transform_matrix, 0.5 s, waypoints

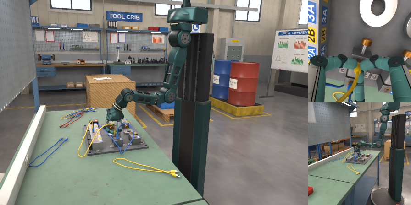R 438 -163 907, 0 0 -100, -72 70 1, 8, tips 0 -14 134, 8 5 133, -12 7 135. Base. Camera 1268 820 1414, -74 -63 -24, -65 76 2
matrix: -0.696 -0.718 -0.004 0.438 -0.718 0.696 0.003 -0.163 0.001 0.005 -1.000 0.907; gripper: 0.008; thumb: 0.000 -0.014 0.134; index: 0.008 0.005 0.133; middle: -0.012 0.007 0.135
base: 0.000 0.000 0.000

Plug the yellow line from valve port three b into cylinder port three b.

matrix: -0.696 -0.718 -0.006 0.439 -0.718 0.696 0.007 -0.163 -0.001 0.009 -1.000 0.904; gripper: 0.000; thumb: 0.000 0.004 0.121; index: -0.012 -0.007 0.113; middle: 0.011 -0.006 0.113
